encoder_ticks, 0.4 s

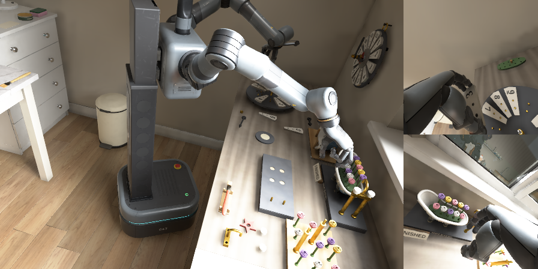R joints 25 134 -48 117 82 -42 74, 451 -607 949, 0 -1 -100, 64 -77 1, 38, tips 16 19 123, 26 74 124, 6 74 125, -13 40 67. L joints 119 44 -112 94 104 -97 148, 598 150 955, 0 -1 -100, -5 -100 1, 89, tips 17 7 123, 28 -99 125, 6 -99 125, -14 -43 57. Torso joints 530. Base. Camera -272 -1142 1530, 32 73 -60, 95 -29 15
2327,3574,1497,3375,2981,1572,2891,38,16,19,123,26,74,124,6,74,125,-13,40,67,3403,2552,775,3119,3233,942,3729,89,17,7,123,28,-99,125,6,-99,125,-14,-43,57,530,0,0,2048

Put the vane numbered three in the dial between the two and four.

2327,3575,1496,3376,2980,1573,2893,38,16,19,123,26,74,124,6,74,125,-13,40,67,3412,2692,788,3340,2970,1158,3384,74,19,-21,126,27,-83,127,5,-84,125,-13,-43,57,530,0,0,2048
